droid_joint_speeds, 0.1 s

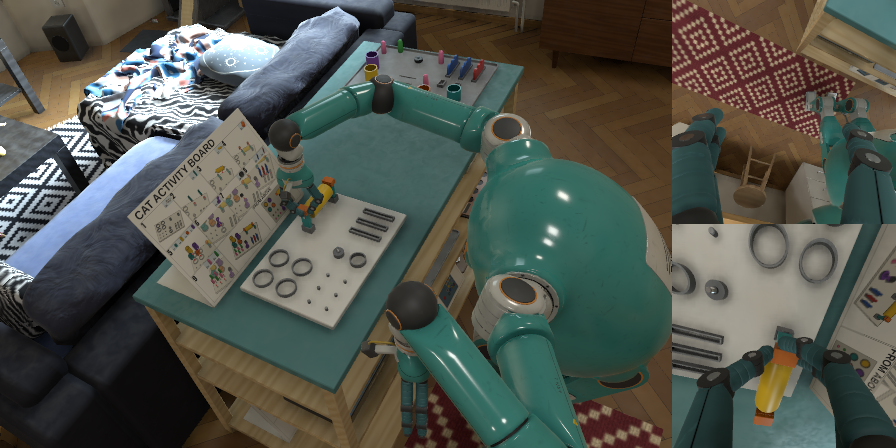R joints 121 55 -67 84 96 -100 59, 578 -126 904, 2 0 -100, 100 -2 2, 13, tips 0 -19 145, 12 2 144, -12 20 147. L joints 136 132 -62 136 -48 114 -46, 241 378 1007, 0 0 -100, 0 -100 0, 126, tips 0 75 145, 12 -74 147, -12 -74 147. Torso joints 330. Base. Camera 161 848 1923, 23 -65 -72, -97 -18 -14

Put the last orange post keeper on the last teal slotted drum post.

[-0.05, 0.02, 0.00, 0.07, -0.02, 0.04, 0.03, 1.00, 0.000, 0.000, 0.000, 0.000, 0.000, 0.000, 0.000, 0.000, 0.000, 0.00, 0.00, 0.00, 0.00, 0.00, 0.00, 0.00, 0.00, 0.000, 0.000, 0.000, 0.000, 0.000, 0.000, 0.000, 0.000, 0.000, 0.000, 0.000, 0.000, 0.00]
